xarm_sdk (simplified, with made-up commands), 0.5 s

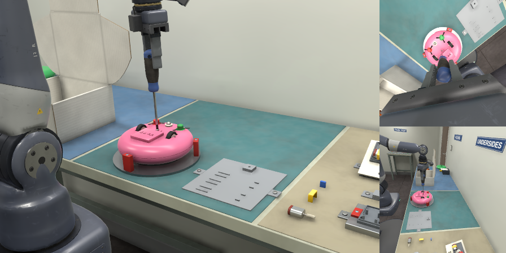R 428 -7 244, 0 -3 -100, -43 -90 3, 33. Base. Camera -317 -677 464, 74 57 -36, 59 -80 -5
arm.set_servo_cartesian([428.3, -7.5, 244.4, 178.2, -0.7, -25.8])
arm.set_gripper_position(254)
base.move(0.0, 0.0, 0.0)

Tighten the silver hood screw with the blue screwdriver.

arm.set_servo_cartesian([424.6, -10.3, 239.1, 177.3, -0.6, -90.2])
arm.set_gripper_position(183)
base.move(0.0, -0.1, 0.0)
